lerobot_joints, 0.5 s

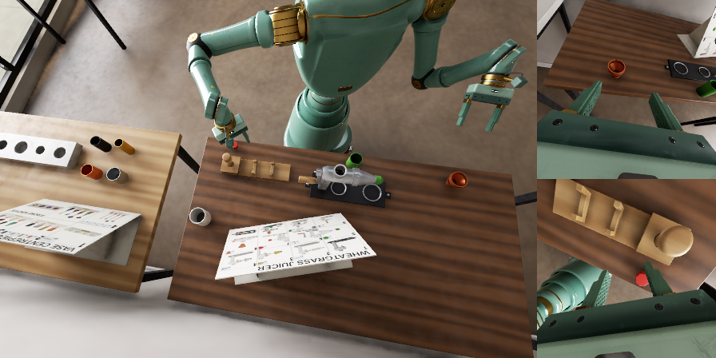R joints -40 66 53 122 -129 106 -37, 328 -471 81, 17 16 -97, 29 -95 -10, 57. L joints 24 13 29 135 99 -135 -150, 470 320 170, 74 -35 -57, -43 -90 -1, 80. Torso joints 298. Base. Camera 755 -393 949, -29 0 -96, 19 98 -5
{"right_j1.pos": -40.1, "right_j2.pos": 66.2, "right_j3.pos": 52.7, "right_j4.pos": 121.9, "right_j5.pos": -129.3, "right_j6.pos": 106.2, "right_j7.pos": -37.2, "right_grip.pos": 52, "left_j1.pos": 23.8, "left_j2.pos": 13.4, "left_j3.pos": 29.1, "left_j4.pos": 134.7, "left_j5.pos": 98.9, "left_j6.pos": -134.6, "left_j7.pos": -150.4, "left_grip.pos": 73, "t1.pos": 297.6, "forward.pos": 0.0, "left.pos": 0.0, "turn_left.pos": 0.0}

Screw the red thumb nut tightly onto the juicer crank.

{"right_j1.pos": -47.8, "right_j2.pos": 69.6, "right_j3.pos": 56.0, "right_j4.pos": 121.0, "right_j5.pos": -138.7, "right_j6.pos": 115.1, "right_j7.pos": -34.2, "right_grip.pos": 52, "left_j1.pos": 23.8, "left_j2.pos": 13.4, "left_j3.pos": 29.1, "left_j4.pos": 134.7, "left_j5.pos": 98.8, "left_j6.pos": -134.6, "left_j7.pos": -150.3, "left_grip.pos": 73, "t1.pos": 297.6, "forward.pos": -0.1, "left.pos": 0.2, "turn_left.pos": 0.0}
